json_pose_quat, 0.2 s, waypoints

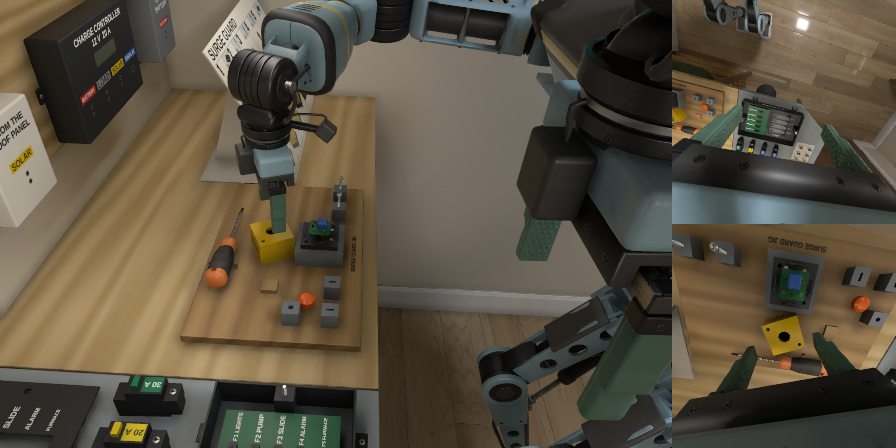R 563 -80 101, 0 0 -100, -33 94 0, 77. L 327 350 351, 0 0 -100, 0 100 0, 110. Base. Camera 468 561 578, -1 -79 -62, -100 -1 2
{"right": {"position": [0.563, -0.080, 0.101], "rotation": [0.000, -0.167, 0.986, -0.002], "gripper": 0.077}, "left": {"position": [0.327, 0.350, 0.351], "rotation": [0.000, 0.000, 1.000, 0.000], "gripper": 0.110}, "base": [0.000, 0.000, 0.000]}

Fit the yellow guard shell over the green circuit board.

{"right": {"position": [0.565, -0.080, 0.090], "rotation": [0.001, -0.203, 0.979, -0.002]}, "left": {"position": [0.327, 0.351, 0.351]}}
